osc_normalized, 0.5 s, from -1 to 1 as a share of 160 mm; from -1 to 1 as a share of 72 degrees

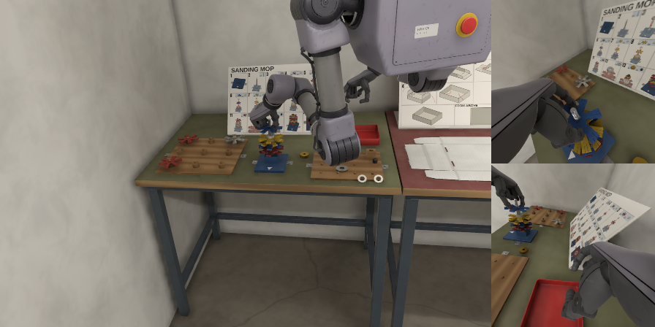R 551 -97 918, -34 22 -92, 63 77 -5, 20, tips 15 22 108, 23 71 109, 5 44 74, -11 40 66, -27 38 59. L 434 276 928, 21 -23 -95, -67 -74 3, 18, tips 15 -23 124, 22 -67 125, 5 -45 62, -12 -43 56, -28 -40 51. Base. Camera -851 521 1494, 88 -10 -47, -17 -98 -10

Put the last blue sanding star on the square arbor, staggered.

[0.000, 0.000, 0.000, 0.000, 0.000, 0.000, 0.58, 0.000, 0.000, 0.000, 0.000, 0.000, 0.000, 0.000, 0.000, 0.000, 0.000, 0.000, 0.000, 0.000, 0.000, 0.000, 0.006, 0.002, -0.145, 0.000, 0.000, 0.000, 0.94, 0.000, 0.000, 0.000, 0.000, 0.000, 0.000, 0.000, 0.000, 0.000, 0.000, 0.000, 0.000, 0.000, 0.000, 0.000, 0.000, 0.000, 0.000]
